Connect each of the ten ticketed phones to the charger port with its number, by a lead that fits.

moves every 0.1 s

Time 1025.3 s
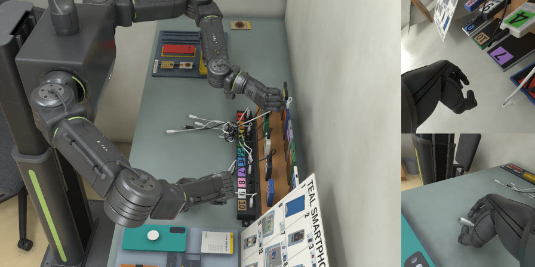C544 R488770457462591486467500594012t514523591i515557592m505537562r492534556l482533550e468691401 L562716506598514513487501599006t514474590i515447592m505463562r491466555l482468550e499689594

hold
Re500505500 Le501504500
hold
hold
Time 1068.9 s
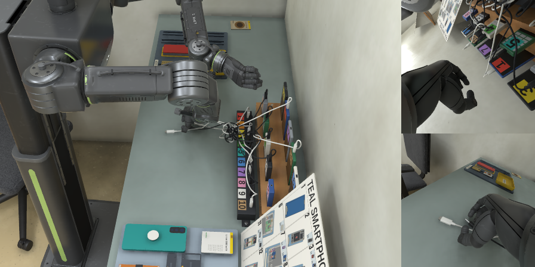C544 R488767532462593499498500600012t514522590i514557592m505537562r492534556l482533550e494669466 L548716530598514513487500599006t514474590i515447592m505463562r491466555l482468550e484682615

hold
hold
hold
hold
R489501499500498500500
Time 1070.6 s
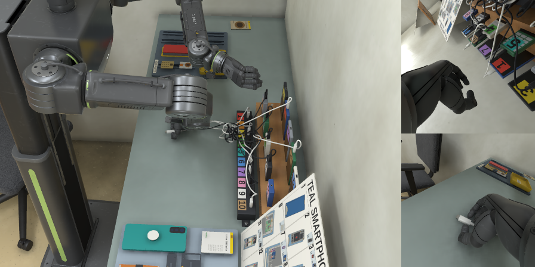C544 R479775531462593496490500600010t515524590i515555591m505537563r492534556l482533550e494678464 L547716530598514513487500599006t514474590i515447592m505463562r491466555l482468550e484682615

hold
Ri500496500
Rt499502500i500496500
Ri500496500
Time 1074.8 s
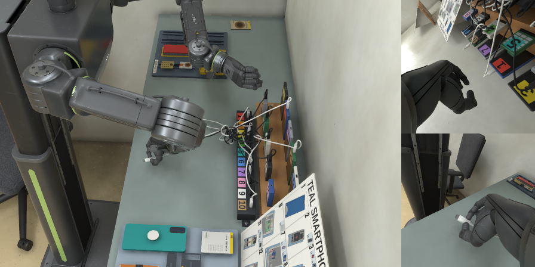C544 R466766493465593485461500592002t516529590i516547592m505538553r491536547l482535543e490669433 L547716530598514513487500599006t514474590i515447592m505463562r491466555l482468550e484682615

R497499474500492500500e489507475
R497499466500489500500e484510467
R496499456500486500500e479510461
R496498450500485500500e474513458
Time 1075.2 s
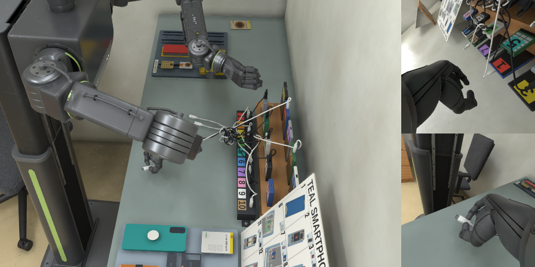C544 R465765483467593482452500588002t516529590i516547592m505538553r491536547l482535543e486671423 L547716530598514513487500599006t514474590i515447592m505463562r491466555l482468550e484682615

R496498452500486500500e473511460
R496499460499488500500t501508496i501493496e477510469
R497499474499492500500t501509495i501492495
Rt501510495i501490495
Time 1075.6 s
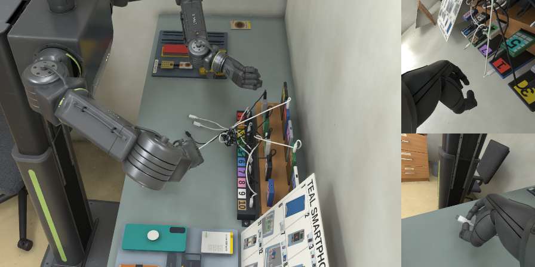C544 R464765469470593478440500580001t516529590i516547592m505538553r491536547l482535543e478674411 L547716529598514513487500599006t514474590i515447592m505463562r491466555l482468550e484682615

Rt501506497i501494497
hold
hold
hold
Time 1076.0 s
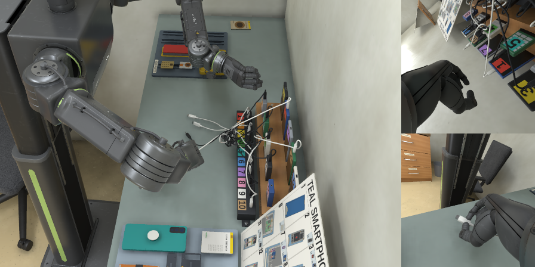C544 R464765468470593477439500579002t516529590i516547592m505538553r491536547l482535543e477674411 L548716530598514513487500599006t514474590i515447592m505463562r491466555l482468550e484682615

hold
R499500500
hold
hold
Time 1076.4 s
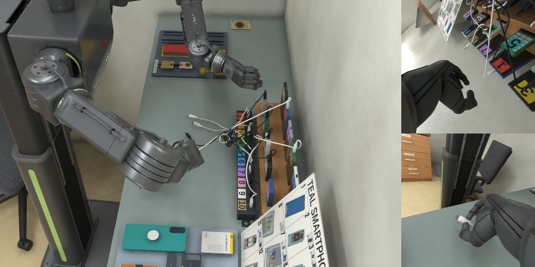C544 R464765468470593477439500579002t516529590i516547592m505538553r491536547l482535543e477674411 L547716529598514513487500599006t514474590i515447592m505463562r491466555l482468550e484682615

R498500500
hold
hold
hold
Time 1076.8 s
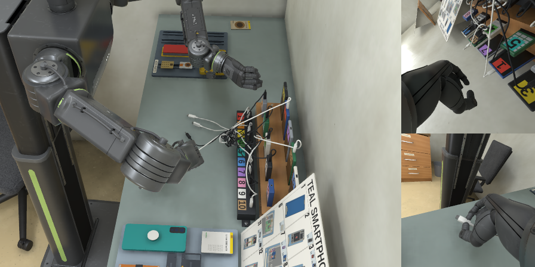C544 R464765468470593477439500579002t516529590i516547592m505538553r491536547l482535543e477674411 L547716529598514513487500599006t514474590i515447592m505463562r491466555l482468550e484682615

hold
hold
hold
hold
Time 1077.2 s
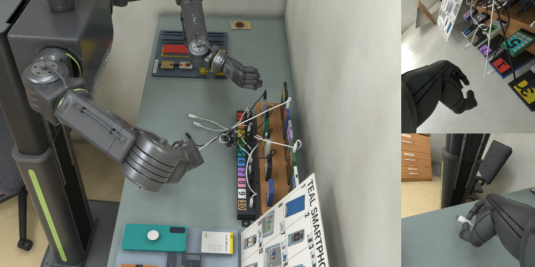C544 R464765468470593477439500579002t516529590i516547592m505538553r491536547l482535543e477674411 L547716529598514513487500599006t514474590i515447592m505463562r491466555l482468550e484682615

hold
hold
hold
R498499495500499500500 L501497493
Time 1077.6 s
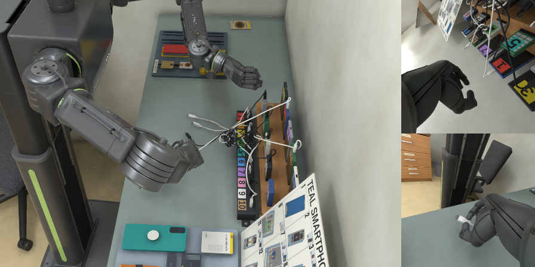C544 R464765468470593477439500579002t516529590i516547592m505538553r491536547l482535543e477674411 L547716529598514513487500599006t514474590i515447592m505463562r491466555l482468550e484682615

R497499490500498500500e492503491 L503494485
R495498483500497500500e485506484 L505491476
R494498478500496500500e480509480 L507489470
R493498476500496500500e479508480 L508489464
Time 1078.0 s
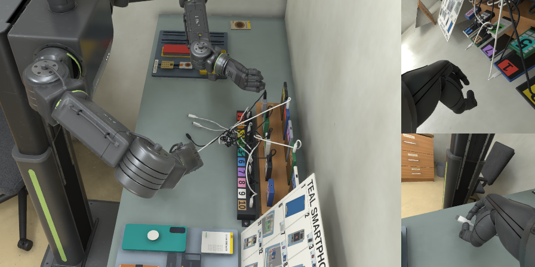C544 R464765464471593476437500577002t516529590i516547592m505538553r491536547l482535543e474676407 L549714523598514513487500599006t514474590i515447592m505463562r491466555l482468550e488682610

R493498477500496500500e480507482 L509490461
R495496484500497500500e484505486 L510492459
R498493491500498499500e488503490 L510494458
R501488496500500498500i501494496e491498492 L510497457499501500500
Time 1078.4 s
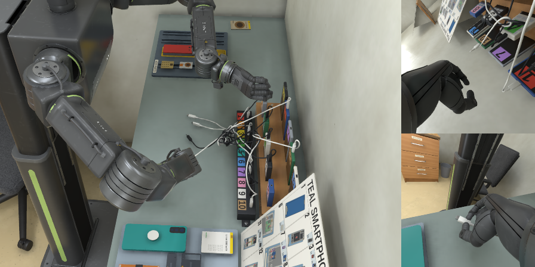C544 R462763458472593476434500575002t515529590i516547592m505538553r491536547l482535543e468677401 L553711510598514513487500599006t514474590i515447592m505463562r491466555l482468550e496682598

R505484499501501496500t501508497i501492496 L509499457
R510481499502502494500t502509496i502491495 L509502457e514505458
R515479499503504490500t501508497i501493496 L509505458e512505458
R522477498505505486500t501505498i501494497 L509508461e509506459
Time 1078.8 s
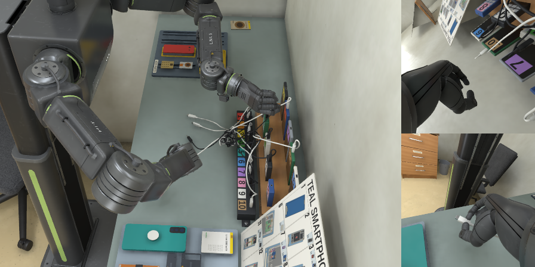C544 R465758458477595478435502576001t516529590i516547592m505538553r491536547l482535543e464674398 L557712496598514513487501599006t514474590i515447592m505463562r491466555l482468550e501683585

R528476498506507482500 L508509465
R532475497507508480500 L507509470
R534475498507508479500 L505508476
R534475498507508479500 L503505485
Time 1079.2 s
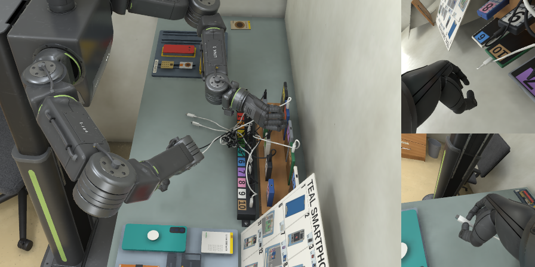C544 R474751457493599485442508581002t516528591i515547592m505538553r491536547l482535543e457669393 L560715486598514513487500599006t514474590i515447592m505463562r491466555l482468550e502686574

R535474498507508478500
R535475498508508478500
R535475498508508478500
R535475498507508478500t500506497i501494496
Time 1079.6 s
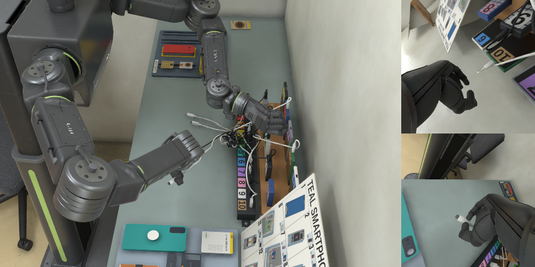C544 R489742456519598494454514588002t516528591i515547592m505538553r491536547l482535543e449667389 L560716483598514512487501599006t514474590i515447592m505463562r491466555l482468550e502686572

R535475498507508478500
R534476498507508478500
R534476498508508478500
R535477499508508478500t501508496i502493495
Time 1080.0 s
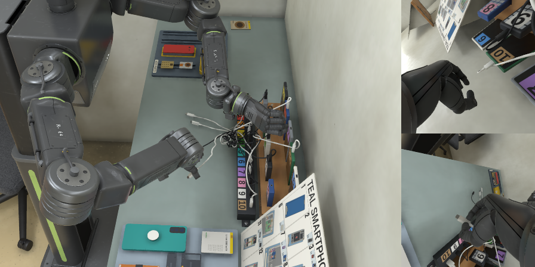C544 R500735456539592499465516592002t516528591i515547592m505538553r491536547l482535543e443666386 L560716483598514512487501599006t514474590i515447592m505463562r491466555l482468550e502686572

R535479499507509478500t501509496i502492495
R535481499507509478500t501510495i502490494
R535482499507509478500t501512494i501489493
R535483499508508478500t501513493i501488492
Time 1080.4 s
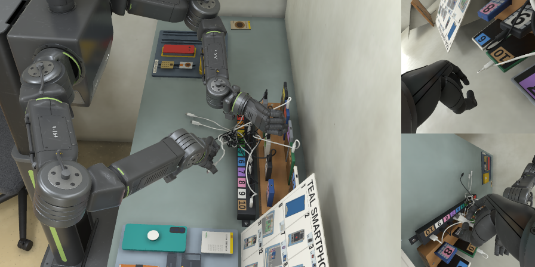C544 R512728455560580501478515596001t516529591i517547592m505538553r491536547l482535543e440667385 L560716483598514512487501599006t514474590i515447592m505463562r491466555l482468550e502686572

R535483499508508477500e503501500
R536483499507508477500
R538484499507508478500
R542484500507508478500
